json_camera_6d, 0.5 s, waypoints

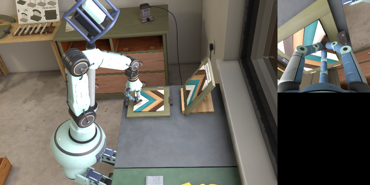R -15 37 1748, 11 76 64, -49 -52 70, 13, tips 0 -13 147, 12 8 146, -13 9 147. Base. Camera 1226, -11 -75 -65
{"arm": {"position": [-0.015, 0.037, 1.748], "rotation": [-0.866, 0.390, -0.313, -0.487, -0.517, 0.704], "gripper": 0.013, "thumb": [0.000, -0.013, 0.147], "index": [0.012, 0.008, 0.146], "middle": [-0.013, 0.009, 0.147]}, "base": [0.000, 0.000, 0.000]}

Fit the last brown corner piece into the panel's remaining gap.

{"arm": {"position": [-0.025, 0.036, 1.762], "rotation": [-0.748, 0.490, -0.448, -0.654, -0.432, 0.621], "gripper": 0.000, "thumb": [0.000, -0.006, 0.143], "index": [0.005, 0.003, 0.142], "middle": [-0.005, 0.003, 0.142]}, "base": [0.000, 0.000, 0.000]}
